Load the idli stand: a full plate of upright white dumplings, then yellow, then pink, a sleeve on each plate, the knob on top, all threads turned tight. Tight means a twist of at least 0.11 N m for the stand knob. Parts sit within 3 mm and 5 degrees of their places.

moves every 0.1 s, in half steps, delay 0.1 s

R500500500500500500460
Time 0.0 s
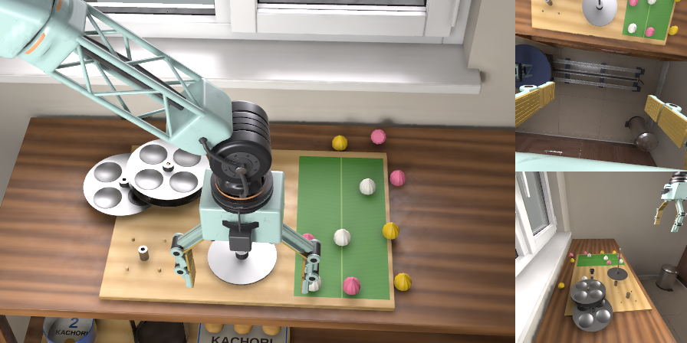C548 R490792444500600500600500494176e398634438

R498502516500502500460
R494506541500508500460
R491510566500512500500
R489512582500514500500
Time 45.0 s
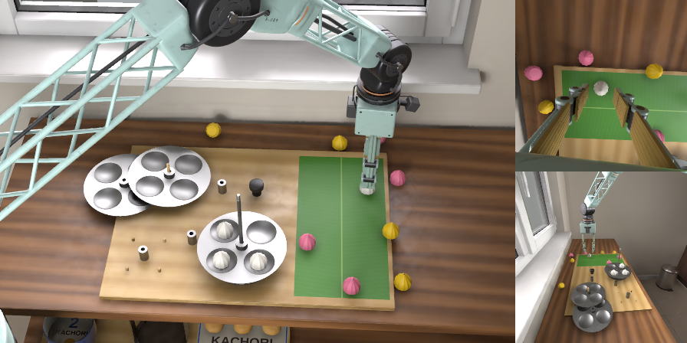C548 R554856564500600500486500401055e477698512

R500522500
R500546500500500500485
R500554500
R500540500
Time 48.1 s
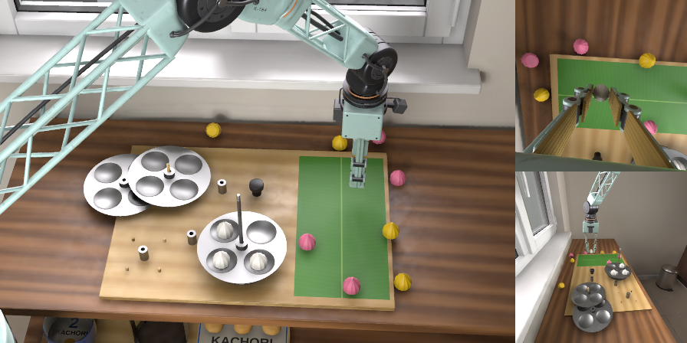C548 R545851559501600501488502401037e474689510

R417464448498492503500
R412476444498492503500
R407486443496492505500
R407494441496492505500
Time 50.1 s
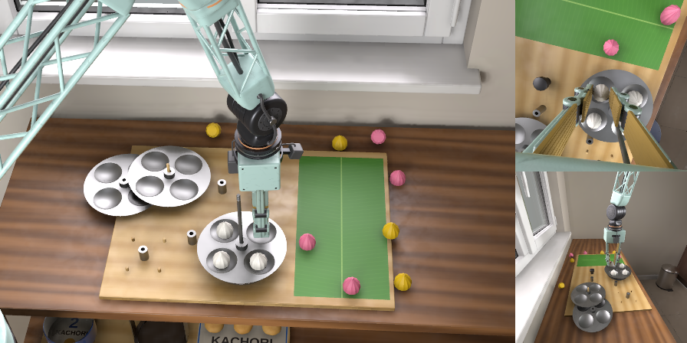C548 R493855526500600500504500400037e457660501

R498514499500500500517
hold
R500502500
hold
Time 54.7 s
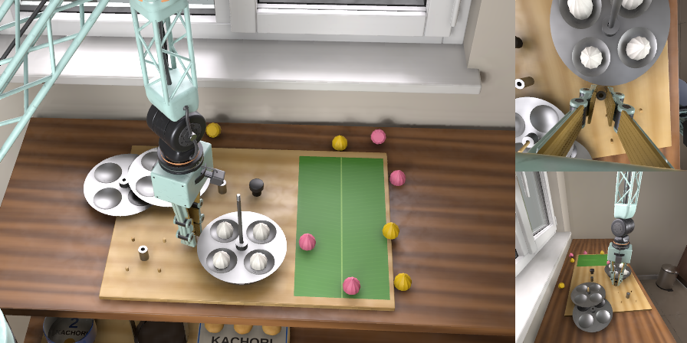C548 R455866527500600500463500407019e446664518

hold
R493496502
R486490505
R485478506
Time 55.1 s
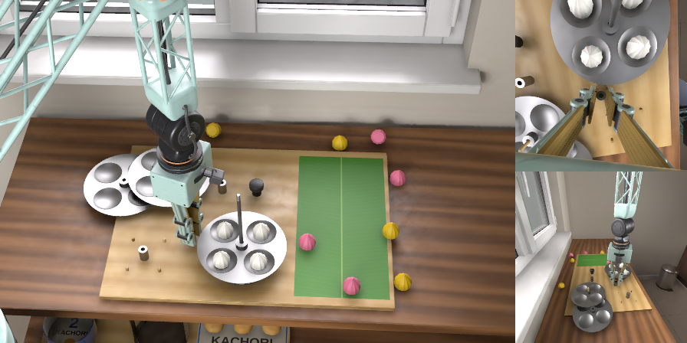C548 R454865527500600500463500407019e446663518

R490464503
R501434498
R512406497
R523392492
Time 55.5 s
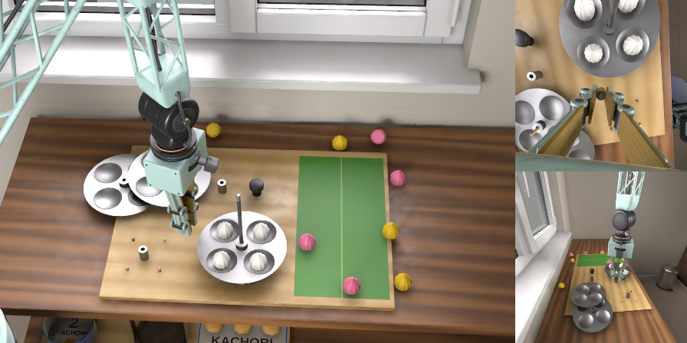C548 R453854528501600501463501407019e440656515

R533394490
R539398484
R543400482
R549402481
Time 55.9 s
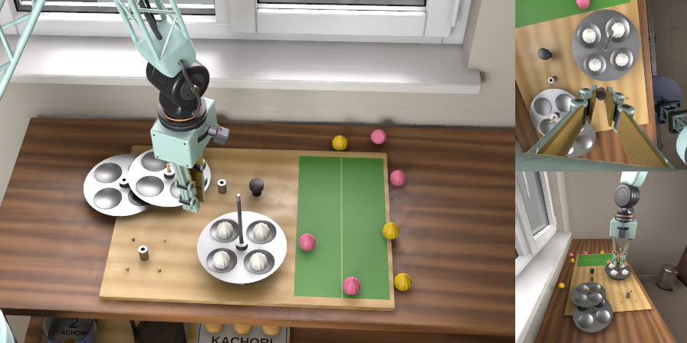C548 R460831525500600501463501407019e430638499

R556406479
R565414476
R570428473
R570458473
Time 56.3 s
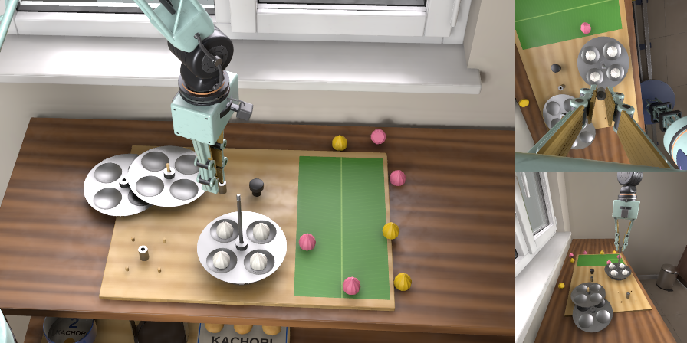C548 R472812520500600501463501407019e424627484

R562486477
R540512487
R514524495
R502518501
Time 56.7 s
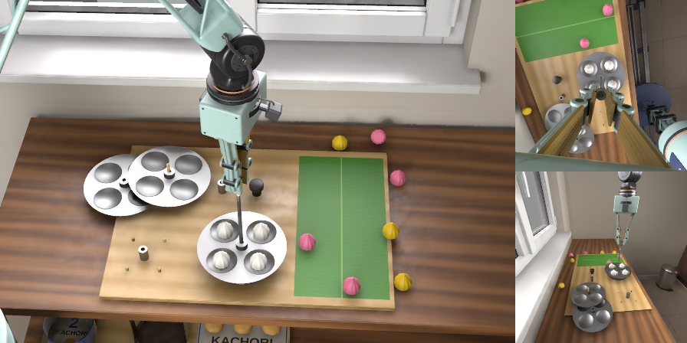C548 R483810516499600501463500407019e428627478

hold
hold
hold
R500508500
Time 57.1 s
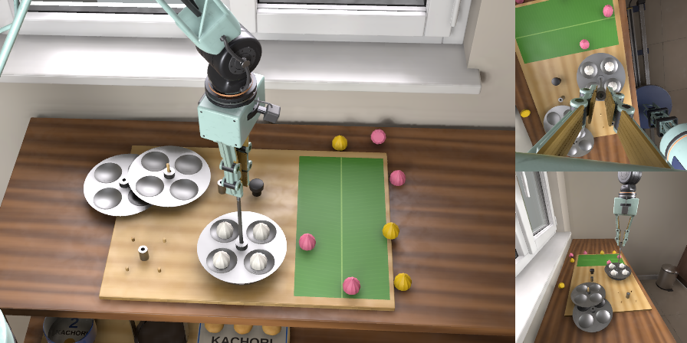C548 R483811516500600500463500407019e428628480

R500514500
R502520501
R500520500
R500522500
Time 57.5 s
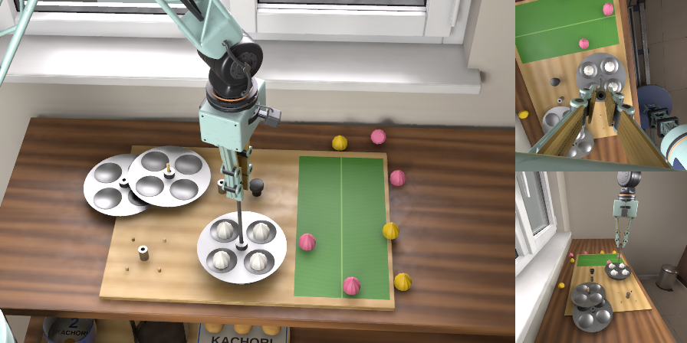C548 R483814516500600500463500407019e430630481

R498520499
R500512500
hold
hold
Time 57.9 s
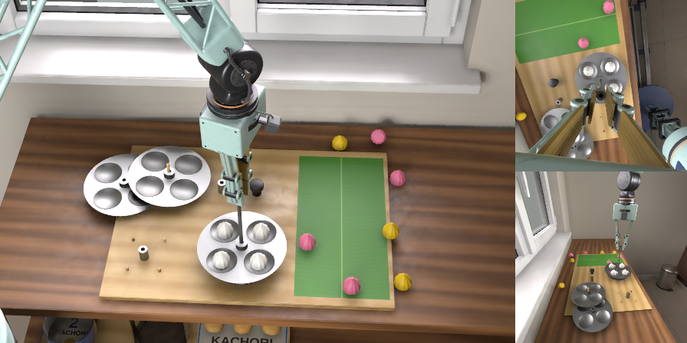C548 R483818516500600500463500407019e433632482

R500500500
R500504500
R500520500
R500542500
R500570500
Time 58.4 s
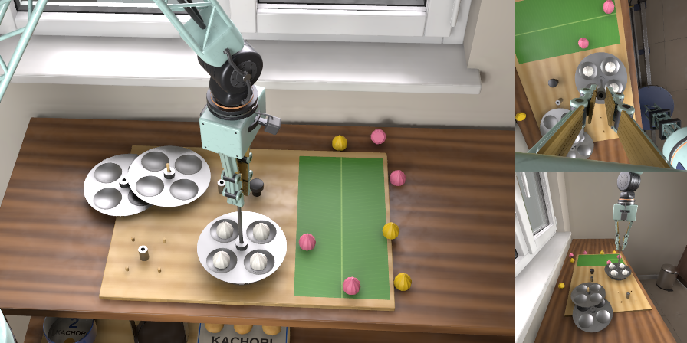C548 R483819516500600500463500407019e434633483

R500590500
R502600501
R502596501
R500580500
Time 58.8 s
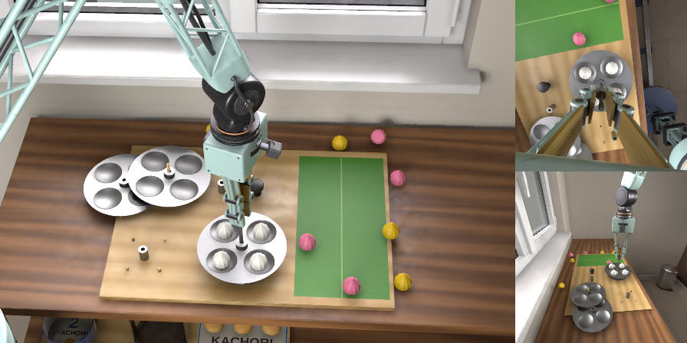C548 R483838516499600500463499407019e445644491

R500560500
R500536500
R500520500499500502515
R500508500
